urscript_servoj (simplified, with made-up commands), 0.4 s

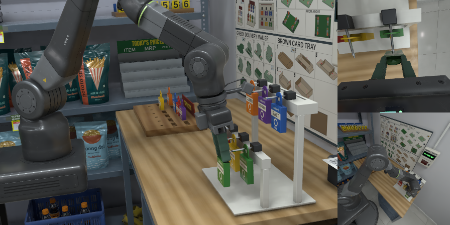R joints 35 43 78 7 51 -38, 501 -363 139, 17 0 -98, -2 -100 0, 31. Torso joints 525. Base. Camera 200 -1248 504, 19 95 -27, 98 -21 -6
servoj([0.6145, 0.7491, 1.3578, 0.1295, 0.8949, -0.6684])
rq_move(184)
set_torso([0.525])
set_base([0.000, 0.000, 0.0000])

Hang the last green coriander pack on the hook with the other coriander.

servoj([0.5980, 0.7699, 1.3123, 0.1244, 0.9175, -0.6465])
rq_move(206)
